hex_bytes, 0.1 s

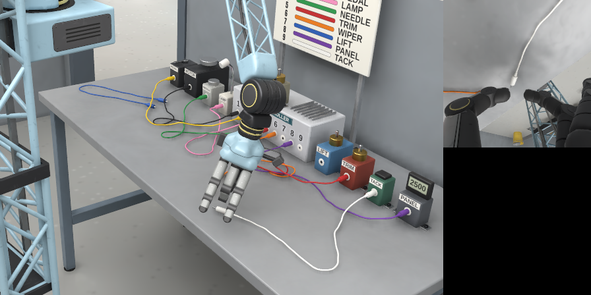R 47 807 1335, -27 96 -2, -23 -9 -97, 24, tips 0 -25 158, 30 124 157, 0 22 160, -30 125 157. Camera 866, 2 45 89, 100 -4 0

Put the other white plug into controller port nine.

8227F686F7FA8027E5D82800800800800800800800800800800800800
